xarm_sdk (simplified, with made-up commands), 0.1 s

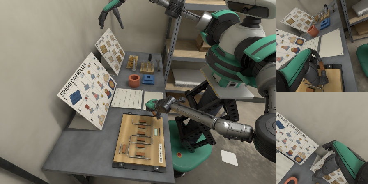R 655 -159 432, -3 1 -100, 100 0 -3, 96, tips 15 -12 123, 21 106 124, 4 106 125, -13 107 122, -28 104 102. L 396 154 52, 1 0 -100, -39 92 0, 22, tips 17 -21 107, 17 -71 108, 6 -45 63, -10 -42 56, -22 -41 51. Base. Camera 506 624 657, -1 -73 -68, -100 -1 3
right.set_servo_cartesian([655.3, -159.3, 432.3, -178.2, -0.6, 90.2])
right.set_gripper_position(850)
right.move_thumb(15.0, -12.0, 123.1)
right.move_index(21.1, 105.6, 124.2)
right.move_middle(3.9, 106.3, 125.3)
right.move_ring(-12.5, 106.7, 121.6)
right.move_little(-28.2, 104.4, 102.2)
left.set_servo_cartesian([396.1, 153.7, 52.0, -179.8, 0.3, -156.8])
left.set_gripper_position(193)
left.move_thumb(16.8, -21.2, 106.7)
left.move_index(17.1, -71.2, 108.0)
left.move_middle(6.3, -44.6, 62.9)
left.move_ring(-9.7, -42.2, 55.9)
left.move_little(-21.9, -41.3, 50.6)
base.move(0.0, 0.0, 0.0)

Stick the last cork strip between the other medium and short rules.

right.set_servo_cartesian([655.5, -159.5, 432.2, -178.2, -0.6, 90.2])
left.set_servo_cartesian([394.7, 184.2, 52.2, -179.8, 0.4, -166.8])
left.set_gripper_position(58)
left.move_thumb(16.8, -26.9, 104.7)
left.move_index(18.1, -64.2, 105.7)
left.move_middle(6.3, -44.6, 62.8)
left.move_ring(-9.8, -42.3, 55.7)
left.move_little(-21.6, -41.4, 51.4)
base.move(0.1, -0.2, 0.0)
